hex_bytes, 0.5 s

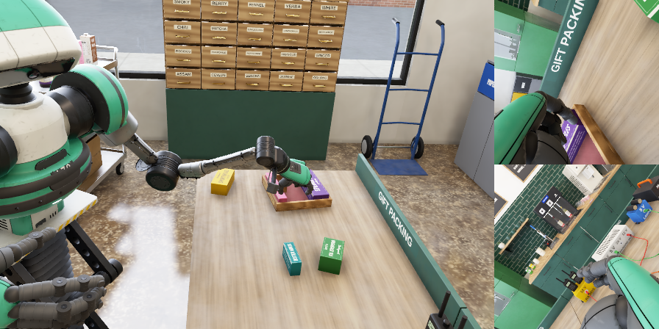R -205 360 408, 67 10 74, 73 10 -68, 96, tips 15 -12 123, 21 106 124, 4 106 125, -13 107 122, -28 104 102. L 177 675 1105, 0 87 49, -100 1 -2, 44, tips 15 -6 124, 15 -87 126, 7 -43 74, -10 -41 65, -22 -39 59. Base. Camera 769, 2 47 88, 100 -5 0

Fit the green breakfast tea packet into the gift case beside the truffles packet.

800800800800800800000800800800800800800800800800800800800800800800C905F255F8F57D89F9885800800800800800800800800800800809811800800800800800800
